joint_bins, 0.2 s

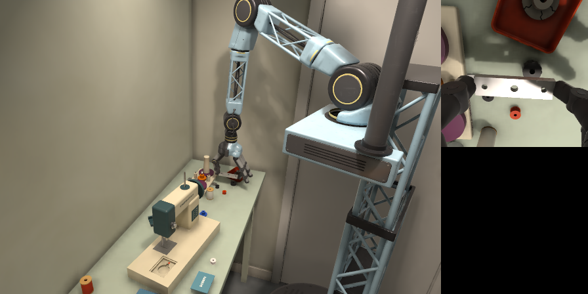R joints 10 62 2 115 131 -3 20, 584 -69 68, 1 0 -100, -94 -35 -1, 90, tips 0 -58 176, 30 103 173, 0 55 178, -30 99 175. Torso joints 766. Camera -188 999 817, 56 -72 -42, -78 -63 3

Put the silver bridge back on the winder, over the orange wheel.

134 126 147 115 135 105 123 126 128 128 128 128 128 128 128 128 128 128 127 128 128
